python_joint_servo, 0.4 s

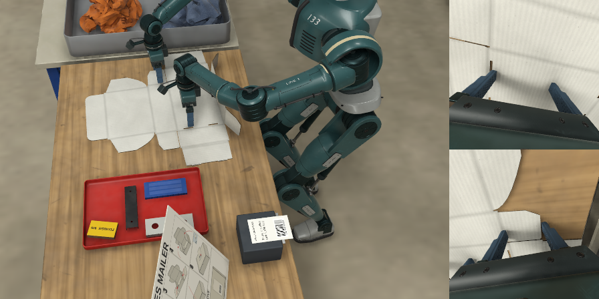R joints 92 21 -119 53 113 -67 21, 599 -194 815, -1 7 -100, 10 -99 -7, 71. L joints 78 11 -92 71 -101 83 -119, 516 23 816, 1 1 -100, 1 -100 -1, 110. Torso joints 352. Base. Camera 625 1286 2112, -12 -63 -77, -98 18 0
right.servo_j([1.598, 0.370, -2.074, 0.930, 1.979, -1.177, 0.366])
right.gripper.move(0.071)
left.servo_j([1.368, 0.194, -1.598, 1.238, -1.756, 1.450, -2.073])
left.gripper.move(0.110)
torso.move(0.352)
base.move(0.000, 0.000, 0.000)

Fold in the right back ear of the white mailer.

right.servo_j([1.679, 0.495, -2.141, 1.248, 1.778, -0.898, 0.649])
right.gripper.move(0.070)
left.servo_j([1.359, 0.171, -1.622, 1.213, -1.763, 1.466, -2.081])
